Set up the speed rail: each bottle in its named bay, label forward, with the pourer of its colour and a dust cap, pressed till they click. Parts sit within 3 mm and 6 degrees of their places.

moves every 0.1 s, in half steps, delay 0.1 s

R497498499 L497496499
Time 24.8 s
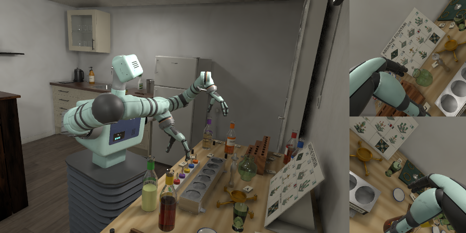C514 R510593464500600500581500442081t513490603i518589604m503590605e455537413 L564569557500600500419500558080t513510603i518411604m503411605e517567625

R496490500e494476509 L496490500e498486501
R496474500499500498500e482434520 L494474501e488466507
R496460500e477412528 L492460502499500498500e485448509
R494460501e480418529 L494458501e488446507
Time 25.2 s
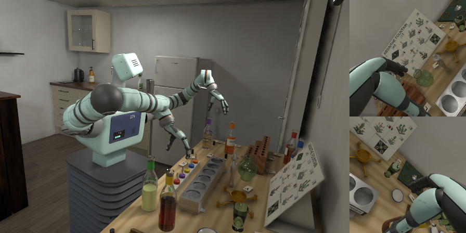C514 R510588464500600499581499442081t513490603i518589604m503590605e451525416 L564564557500600500419500558080t513510603i518411604m503411605e515560626

R496470500e486436523 L496470500e493456504
R501488497501500502500e491462517 L501488497e497478502
R502498496e496484509
hold
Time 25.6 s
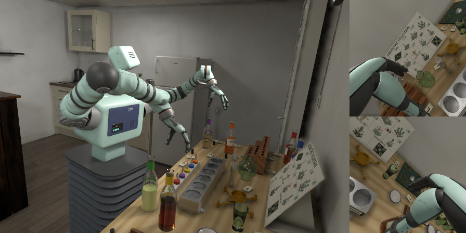C514 R510585464500600500581500442081t513490603i518589604m503590605e449516420 L563561557500600500419500558080t513510603i518411604m503411605e514554626

L499496498500500500500
hold
hold
B497505499
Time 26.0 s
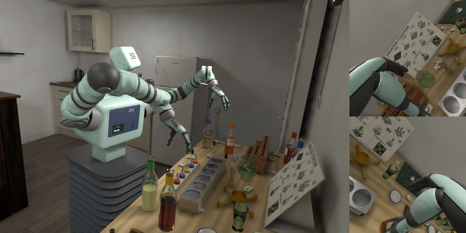C514 R510585464500600500581500442081t513490603i518589604m503590605e449516420 L564561557500600500419500558080t513510603i518411604m503411605e514555626

B492515497
B485526495
B480536493
B475544492
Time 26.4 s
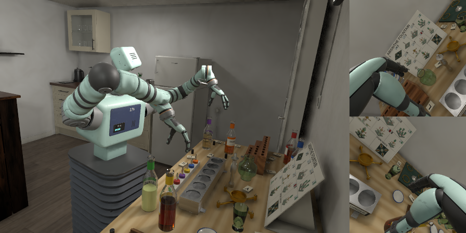C514 R510585473500600500580500441081t513490603i518589604m503590605e449516432 L565560565500600500420500559080t513510603i518411604m503411605e517555637

L498498513 B472550491
B470554490
B470554489
B471553489
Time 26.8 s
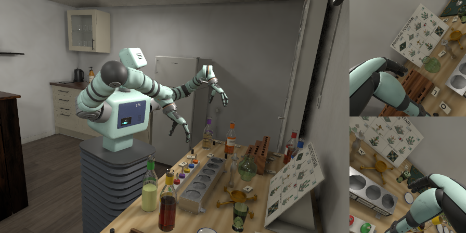C514 R512585499500600499579500438081t513490603i518589604m503590605e449516457 L570561589500600500421500562080t513510603i518411604m503411605e524555660

B473549491
B477542492
B481534493
B487524495
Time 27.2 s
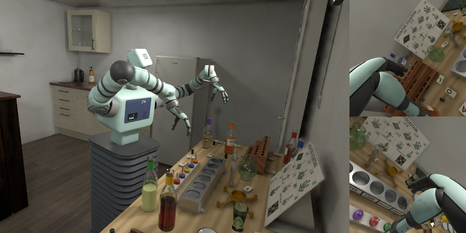C514 R514585518500600499577500436081t513490603i518589604m503590605e450516478 L575561608500600499423500564080t513510603i518411604m503411605e530554679

B493513498
hold
hold
hold
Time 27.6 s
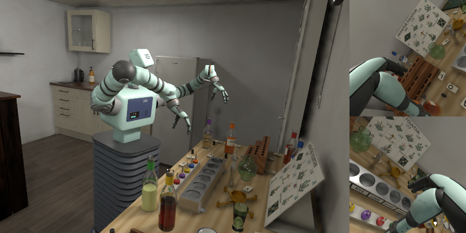C514 R514585520500600500577500436081t513490603i518589604m503590605e450516481 L575561609500600500423500564080t513510603i518411604m503411605e531554682

hold
hold
hold
hold
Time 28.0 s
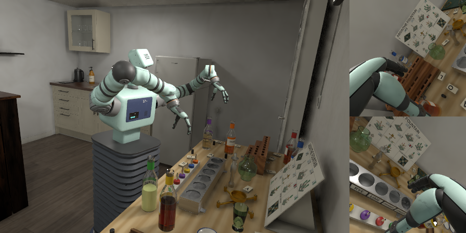C514 R515585521500600499577500436081t513490603i518589604m503590605e451516482 L575561610500600500423500564080t513510603i518411604m503411605e531555682

hold
hold
hold
R492496491t500505501i500495501m500494500
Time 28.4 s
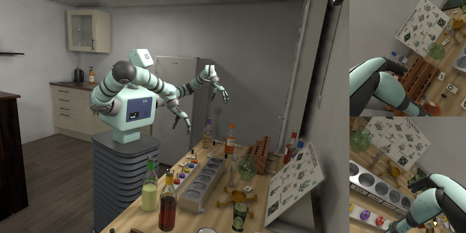C514 R515585520500600500577500436081t513490603i518589604m503590605e450516482 L575561609500600500423500564080t513510603i518411604m503411605e531554682

R484496477500502500500t500511501i500489501m500489500
R473498455500504500500t500511501i500488501m500488500
R465498435500506500500t500512500i500489500m500488500
R458498418500506500500t500511500i500489500m500488500
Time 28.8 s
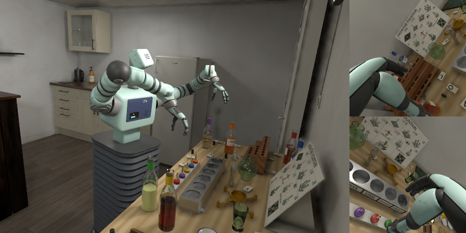C514 R510585511500600500575500434061t513502605i518576606m503576605e442516476 L575561610500600500423500564080t513510603i518411604m503411605e531554682

R454500411500508500500t500503500i500499500m500499500
R451502411500508500500t501513499i500492499m500496499
R452500412500508500500t500504500i500497500m500497500
R452500412498508501500t500509499i500494499m500495499
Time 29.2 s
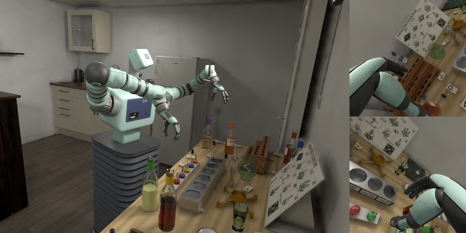C514 R500585492500600501571500430043t513513604i518567605m503570605e424520467 L575561609500600500423500564080t513510603i518411604m503411605e531555682

R452502412498508501500t499498500i500501500m500498500
R454502411499508498500i500501500
R454502411499508498500
R458502418498506501500
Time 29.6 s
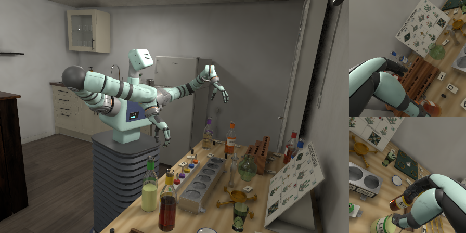C514 R490586472501600500567500426043t512512604i518568605m504568605e406525463 L575561609500600500423500564080t513510603i518411604m503411605e531555682

R462502429498506501500t500499500
R472502449
R483500468500502500500
R491498485
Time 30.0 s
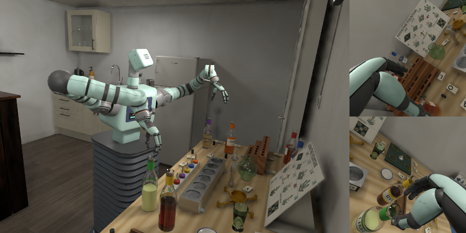C514 R484587460500600500565500424044t512511604i518568605m504568605e397528463 L575561609500600500423500564080t513510603i518411604m503411605e531555682

hold
hold
hold
hold
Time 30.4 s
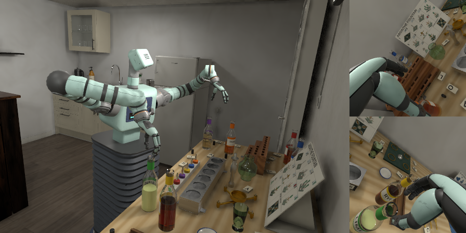C514 R484587460500600500565500424044t512511604i518568605m504568605e396528463 L575561609500600500423500564080t513510603i518411604m503411605e531555682

hold
R496494500
hold
hold
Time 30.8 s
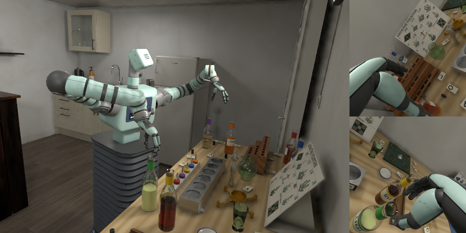C514 R484587460500600500565500424044t512511604i518568605m504568605e396528463 L575561609500600500423500564080t513510603i518411604m503411605e531555682

hold
R499508503
R499520503
R499536503
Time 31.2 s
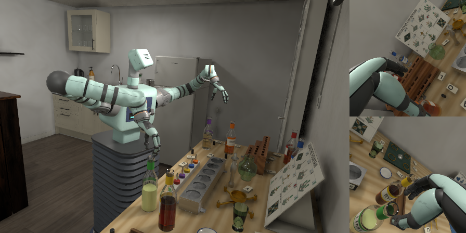C514 R484589460500600500565500424044t512511604i518568605m504568605e397529463 L575561609500600500423500564080t513510603i518411604m503411605e531555682

R499548503
R498556501
R497556499
R496550500e519514493
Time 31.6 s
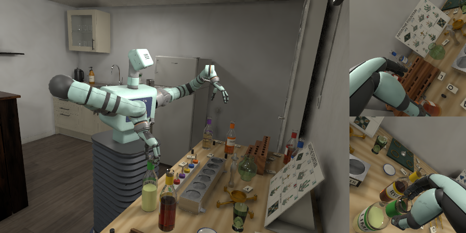C514 R484601460500600500565500424044t512511604i518568605m504568605e400533460 L575561609500600500423500564080t513510603i518411604m503411605e531555682

R497540502t500503500i500497500m500498500
R498528501t500505500i500495500m500496500
R497520499i500495500m500495500
R498508501t500505500i500495500m500496500
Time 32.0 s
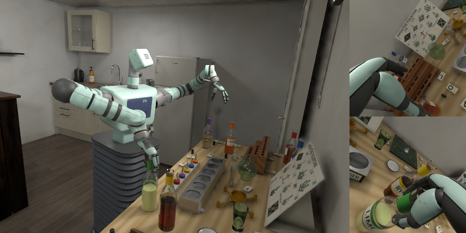C514 R484609460500600500565500424037t512515604i518563605m504565605e402535459 L575561609500600500423500564080t513510603i518411604m503411605e531554682

Rt500504500i500495500m500496500
Rt500504500i500495500m500496500
Rt500504500i500495500m500496500
R497498499t500504500i500495500m500496500
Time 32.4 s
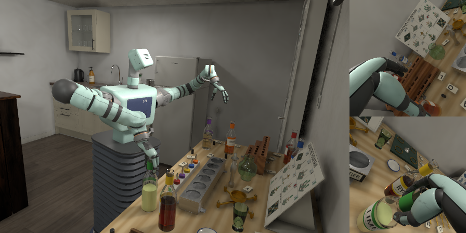C514 R484609460500600500565500424027t513519605i518558606m504559605e403535459 L575561609500600500423500564080t513510603i518411604m503411605e531554682

Rt500499500i500499500m500496500
Ri500501500m500496501
Rm500496501
Rm500495500
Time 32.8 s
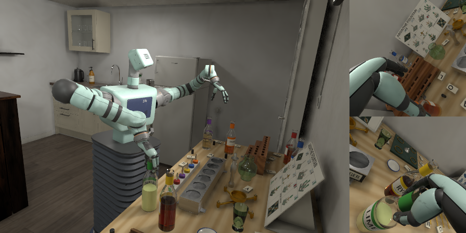C514 R484609460500600500565500424027t513517605i518558606m504556606e403535459 L575561609500600500423500564080t513510603i518411604m503411605e531554682

Rt500506499i500496499m500499499
Rt501514497i500491498m500497498
R497492502t502520495i499487496m500494497
R498488501t501517496
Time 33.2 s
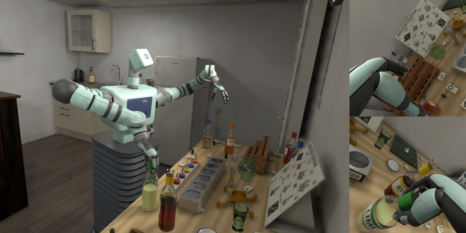C514 R484609460500600500565500424022t513521604i518556605m503555605e402535459 L575561609500600500423500564080t513510603i518411604m503411605e531554682

R498484501t501512497i499490497m500495498
R499478503t501514496i500489497
R506466506500494500500t501516495i500488496m501495498
R517450509499486498500t501518495i499487496
